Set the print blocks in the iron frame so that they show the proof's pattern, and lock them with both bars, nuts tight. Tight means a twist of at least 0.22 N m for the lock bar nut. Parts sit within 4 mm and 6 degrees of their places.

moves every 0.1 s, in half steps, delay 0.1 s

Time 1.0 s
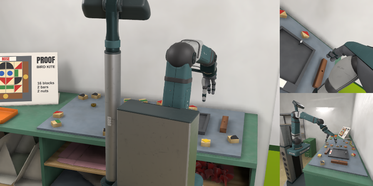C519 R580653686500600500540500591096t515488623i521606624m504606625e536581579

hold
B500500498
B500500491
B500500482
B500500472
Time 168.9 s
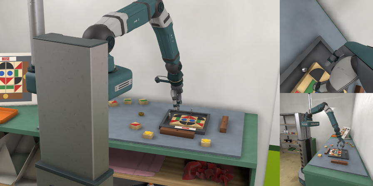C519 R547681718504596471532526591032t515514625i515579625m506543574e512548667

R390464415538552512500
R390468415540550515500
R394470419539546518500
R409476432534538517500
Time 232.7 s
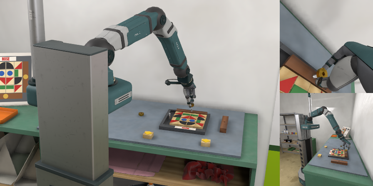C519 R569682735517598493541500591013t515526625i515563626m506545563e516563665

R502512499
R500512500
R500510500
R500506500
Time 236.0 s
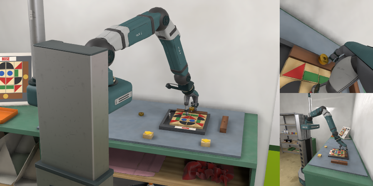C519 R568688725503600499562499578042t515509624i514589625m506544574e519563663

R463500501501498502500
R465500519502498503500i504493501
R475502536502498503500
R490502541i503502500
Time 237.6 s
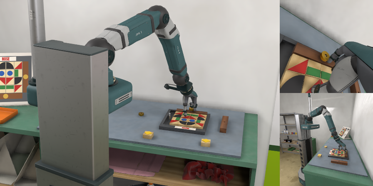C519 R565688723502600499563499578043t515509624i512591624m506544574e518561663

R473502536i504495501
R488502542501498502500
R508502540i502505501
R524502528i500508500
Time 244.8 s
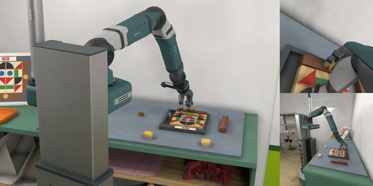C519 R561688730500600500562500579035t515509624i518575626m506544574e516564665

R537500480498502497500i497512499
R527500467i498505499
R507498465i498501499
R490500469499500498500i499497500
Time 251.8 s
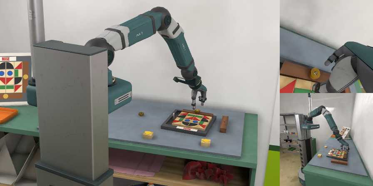C519 R578681728500600507573495568033t515513624i515579625m506544574e521563661

R558498472537548510500t500504500i500495500m500500499
R558498472540546511500t500502500i500499500m500500501
R557500470541546510500t500503500i500496500m499500500
R557504467541544510500t500501500i500502500m500500501
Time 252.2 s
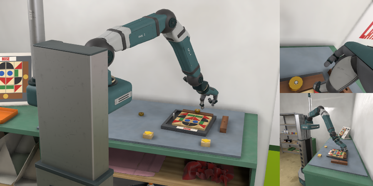C519 R590680723499594534592487537028t515516624i515576625m506544574e526564657

R558504469543542509500
R558502469546540510500t500499500
R557502470546540510500
R557504470546538510500
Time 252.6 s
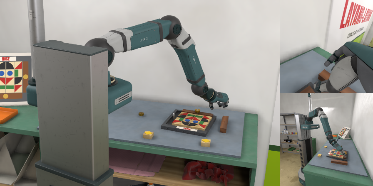C519 R602680718507579561599488504029t515517624i515577625m506544574e530570653

R555504471546534510500
R545502475539528507500
R536502478531520505500
R520502487518512503500
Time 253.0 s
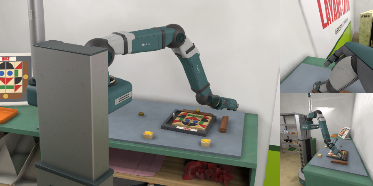C519 R612680714518559579598498480029t515516624i515577625m506544574e534578649

hold
hold
R501500497
hold
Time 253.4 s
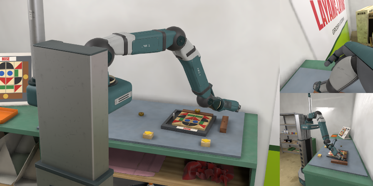C519 R614680713520555581597500476029t515516624i515577625m506544574e535580648

hold
R489528516495496508500
R477554531491494512500
R480568529492494510500
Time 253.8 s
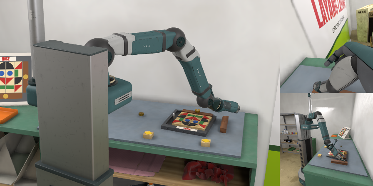C519 R613683715517557580597502477029t515516624i515577625m506544574e535581649

R489564513496498505500
R497542502
hold
R500500500500500500500
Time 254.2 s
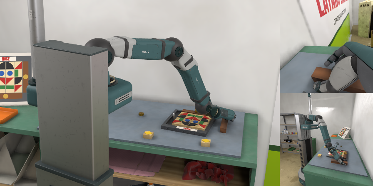C519 R611694718514560579598505479029t515516624i515577625m506544574e534592651

hold
R502500499
R511500498
R520500497500502500500
R527498498
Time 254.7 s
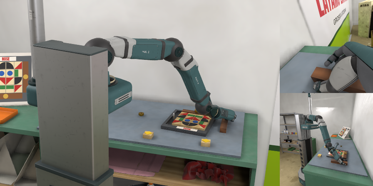C519 R611694718514560579598505479029t515516624i515577625m506544574e534593650

R526500496500502500500
R526500496500504500500
R523500495
R517500497
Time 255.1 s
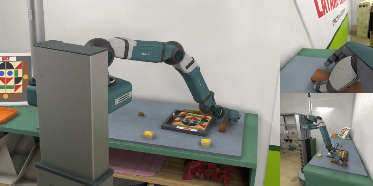C519 R617694717515560579597505477030t515516624i515577625m506544574e534596649

R504500495
R487500487
R473498475
R466500460500502500500
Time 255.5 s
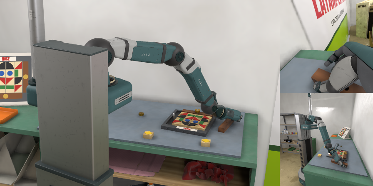C519 R618694716516560579597505476030t515516624i515577625m506544574e535596648

R466500448498504501500
R471500449
R477500458498502501500
R485500479500502500500
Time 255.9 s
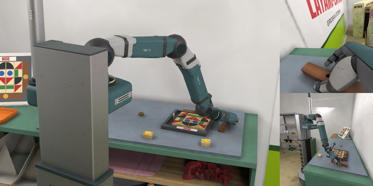C519 R611694706517560578597505474030t515516624i515577625m506544574e536587647

R494500494
hold
hold
hold
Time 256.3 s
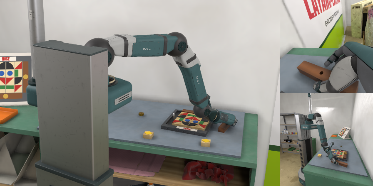C519 R609694703518560578596505474030t515516624i515577625m506544574e537586646

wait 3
R497500499
hold
R500500500
hold
R501502502t500504500i500497500m500500499
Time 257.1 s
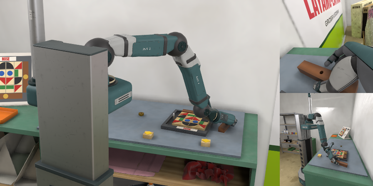C519 R609694703518560578596505474030t515516624i515577625m506544574e537586646

R500502504t501508499i501493499m500500497
R499502505498498501500t500511500i500490500m499500500
Rt500511500i500489500m500500501
R500500500500500500500t500509500i500491500
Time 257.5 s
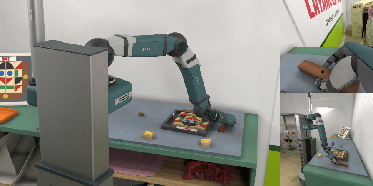C519 R609695704517561577596505474017t515524624i515570625m506543573e537586647

Rt500499499i500500499
Rt500503498i501496498m500500497
Rt500507498i501493498
Rm500500497
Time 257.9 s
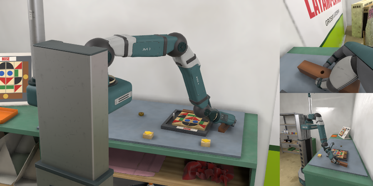C519 R609695704518561577596505474016t515525624i515568625m506544573e537586647

Rt501509498i501492498m500500497
Rt501510498i501491498m500500497
Rm500500497
Rm500500497
R498482497t501509498m500500497
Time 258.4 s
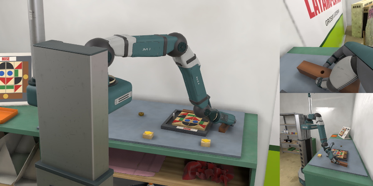C519 R609695704518561577596505474014t515526624i516568625m506544568e537586647

R498450489
R496420470500504500500m500500497
R493404443500508500500
R489420413500512500500
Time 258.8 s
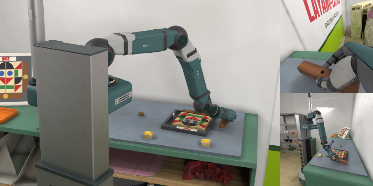C519 R609686701519561577596505473014t515526624i515568625m507544565e537576645

R485456387500516500500m500501499
R481486369500520500500
R480498364500520500500
R481500362500522500500
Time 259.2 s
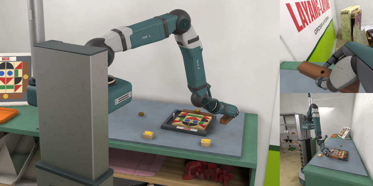C519 R606675679527561575593505463015t515526624i515568625m507544563e538561636

R483500361500524500500
R483502361500524500500
R482502359500526500500
R482502359500528500500
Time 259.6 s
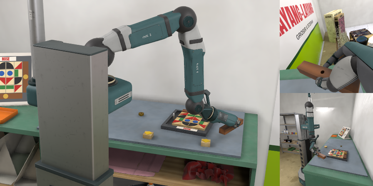C519 R603675651539561570585505448015t515526624i515568625m507545563e542557623

R480500360500528500500
R480500360500528500500
R482502359500530500500
R482502356500530500500
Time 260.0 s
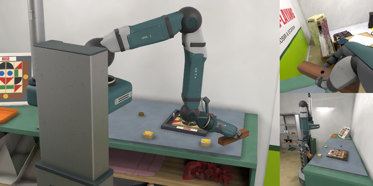C519 R599675623551561561574505433015t515526624i515568625m507545563e544556608

R481502357500532500500
R481500357500532500500
R482500359500532500500
R482500359498530501500
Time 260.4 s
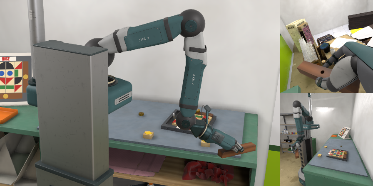C519 R596675594563560549558505419015t515526624i515568625m507545563e544556591

R481502362498530501500
R483500372500528500500
R484500386500526500500
R488500416500518500500
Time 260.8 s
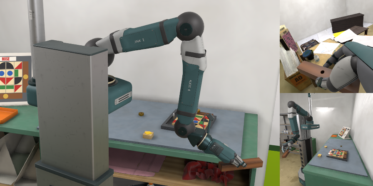C519 R593675567571561535540506408015t515526624i515568625m507545563e540556575

R492500456
R496500486
hold
hold
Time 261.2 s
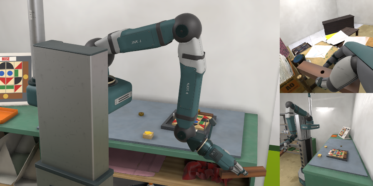C519 R591675556574561529532506406015t515526624i515568625m507545563e538556569

B498500503
B491500513
R499500498500500500500 B481500528
R499498498 B471499544
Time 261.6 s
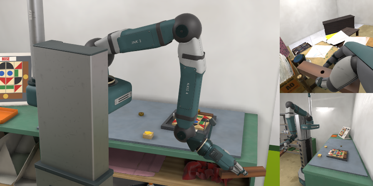C519 R591675557574561530534505406015t515526624i515568625m507545563e538556569

R497498499 B462498557
B455497566
R500500500 B450497572
R500500500 B448497575
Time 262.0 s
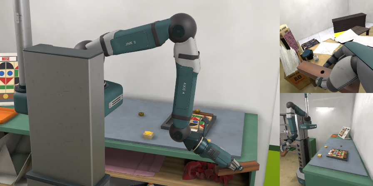C519 R588675565568561541548505412015t515526624i515568625m507545563e533556568

B448496576
B451496574
B455497566
B461498555
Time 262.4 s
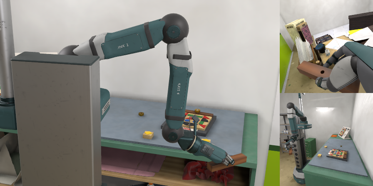C519 R581675574557561555566506425015t515526624i515568625m507545563e527556566

B469498545
R501500502 B478499533
R501500502 B488499517
B500500508
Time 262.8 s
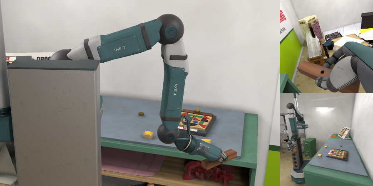C519 R575675579549561562575506435015t515526624i515568625m507545563e523556564

R500500500 B512500515
B525500530
R500500504 B537501547
B548502561
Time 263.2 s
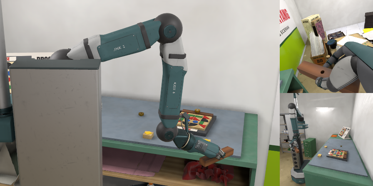C519 R574675588547561564578506438015t515526624i515568625m507545563e522556570

R498500504 B556503570
B561504575
R498498501 B563504578
B562505577
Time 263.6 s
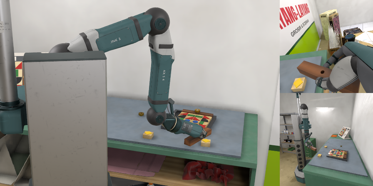C519 R560675633534561572588506453015t515526624i515568625m507545563e513556606

B559504573
B554504565
B545503554
B535502542
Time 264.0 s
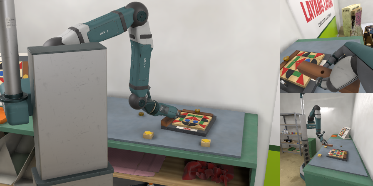C519 R535675680518561577596506473015t515526624i515568625m507545563e495556644

B522501525
R502500496 B510501510
R504500495
hold
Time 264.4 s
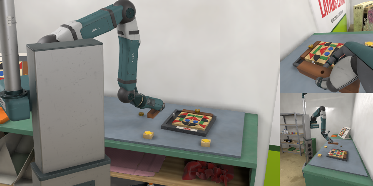C519 R522675698512561578598505481015t515526624i515568625m507545563e485556658

hold
hold
hold
hold
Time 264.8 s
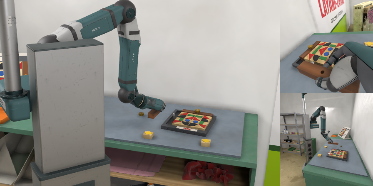C519 R522675697512561578598505481015t515526624i515568625m507545563e485556658

R517482513 B500500500
R537462529
R554444547
R563434553
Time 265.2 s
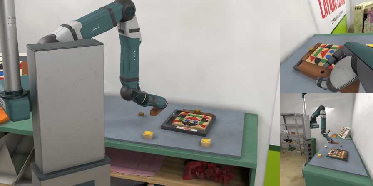C519 R526671700512561579598505481015t515526624i515568625m507545563e484553657

R569430556500500500500
R566432554
R555444544500500500500
R541456533
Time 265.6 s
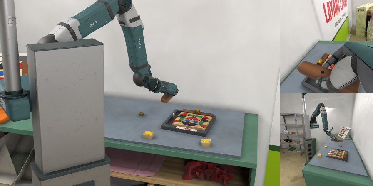C519 R540658712511560579598506481015t515526624i515568625m507545563e480545655

R524476516
R509490506
hold
hold
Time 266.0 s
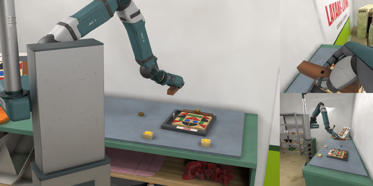C519 R545652716511560579598506481015t515526624i515568625m507545563e479542654

R499502498
R499508498e500510500
R499522498e500522500
R500538500e500538500
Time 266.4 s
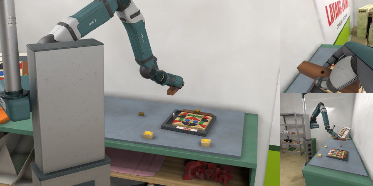C519 R545653716511560579598506481015t515526624i515568625m507545563e479543654

R500550500e503550501
R500556500e504554502
R500548500e503548501
R500542500e500544500
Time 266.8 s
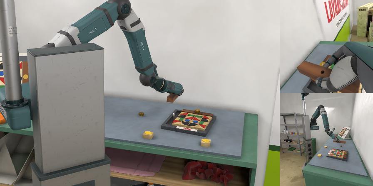C519 R545663716511561579598506481015t515526624i515568625m507545563e480553655

R500544500e500544500
R500542500e500544500
R500542500e500542500
R500536500e499538498
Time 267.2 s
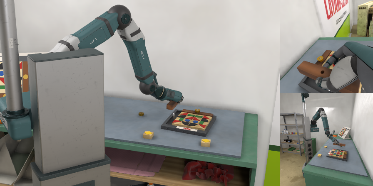C519 R545672716511560579598506481015t515526624i515568625m507545563e480562655

R500524500e495528496
R500508500
hold
hold
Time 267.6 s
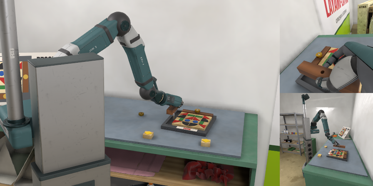C519 R545677716511560579598506481015t515526624i515568625m507545563e479568654

hold
hold
R497512499
R497524499
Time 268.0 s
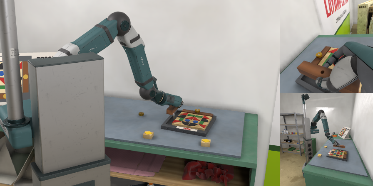C519 R545677716511560579598506481015t515526624i515568625m507545563e479568654

R499520498
hold
hold
hold
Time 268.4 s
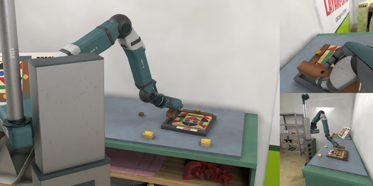C519 R545681716511560579598506481015t515526624i515568625m507545563e481570655

hold
R501506502503500501500
R501510502
R500514500502500499500
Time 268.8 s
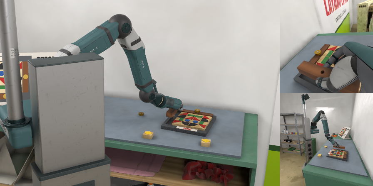C519 R545681716512560579598506481015t515526624i515568625m507545563e481571655

R500512500
R499512498
R500510500
hold
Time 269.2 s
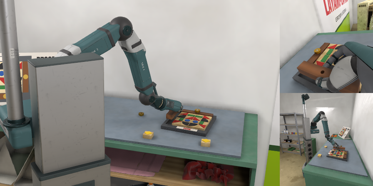C519 R545684716512559580598506481015t515526624i515568625m507545563e482573656

hold
hold
R499508498
R500516500
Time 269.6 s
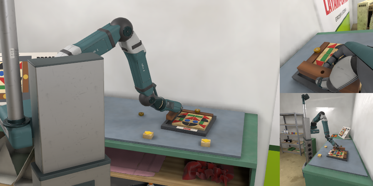C519 R545684716512559580598506481015t515526624i515568625m507545563e482574656

R500522500
R500522500
R500522500
R500518500t501506499i501493499
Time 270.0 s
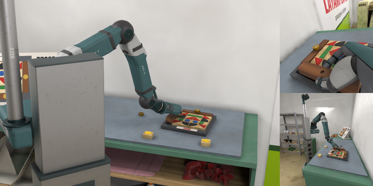C519 R545688716512559580598506481015t515526624i515568625m507545563e483577657

R500510500t500502500i500498500
Rt500499500i500502500
R498506501499500503500t500497500i499504500
Rt500496500i499506500
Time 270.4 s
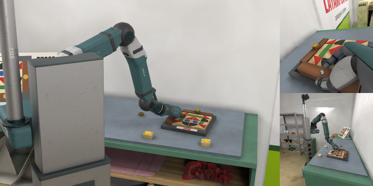C519 R545690716512559580598505481016t515525624i516567625m507545563e484579658

Rt501494500i499510501m500499505
Rt500495500i498511501m500498507
R500506500i498513501m500498507
Ri498512500m500500506
